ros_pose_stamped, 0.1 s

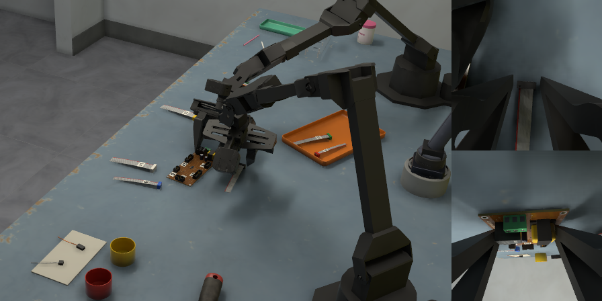R 475 90 18, 14 75 -65, -98 19 1, 46. L 390 101 19, -2 -39 -92, -100 1 1, 24. Camera 107 1370 857, 21 -82 -53, -95 -29 8
right_pose: {position: {x: 0.4750, y: 0.0904, z: 0.0181}, orientation: {x: -0.576, y: 0.700, z: 0.270, w: 0.323}}
right_gripper: {position: 0.0456}
left_pose: {position: {x: 0.3902, y: 0.1005, z: 0.0195}, orientation: {x: 0.689, y: -0.698, z: 0.134, w: 0.144}}
left_gripper: {position: 0.0238}

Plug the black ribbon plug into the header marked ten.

right_pose: {position: {x: 0.4749, y: 0.0904, z: 0.0181}, orientation: {x: -0.576, y: 0.700, z: 0.270, w: 0.323}}
right_gripper: {position: 0.0355}
left_pose: {position: {x: 0.3912, y: 0.0999, z: 0.0195}, orientation: {x: 0.688, y: -0.698, z: 0.137, w: 0.142}}
left_gripper: {position: 0.0064}
